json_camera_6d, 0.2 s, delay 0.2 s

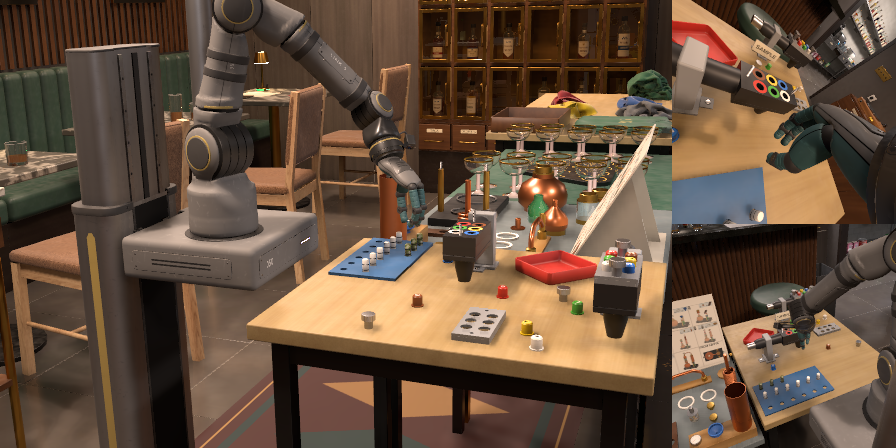R 134 -9 1532, 4 97 26, 45 21 -87, 20, tips 13 23 104, 20 55 105, 5 56 105. Base. Camera 488, -3 -97 -25
{"arm": {"position": [0.134, -0.009, 1.532], "rotation": [0.892, -0.150, 0.426, 0.450, 0.212, -0.868], "gripper": 0.020, "thumb": [0.013, 0.023, 0.104], "index": [0.020, 0.055, 0.105], "middle": [0.005, 0.056, 0.105]}, "base": [0.000, 0.000, 0.000]}

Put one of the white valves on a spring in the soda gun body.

{"arm": {"position": [0.058, 0.037, 1.565], "rotation": [0.998, -0.044, 0.051, 0.060, 0.249, -0.967], "gripper": 0.020, "thumb": [0.013, 0.023, 0.104], "index": [0.020, 0.056, 0.105], "middle": [0.005, 0.056, 0.105]}, "base": [0.000, 0.000, 0.000]}
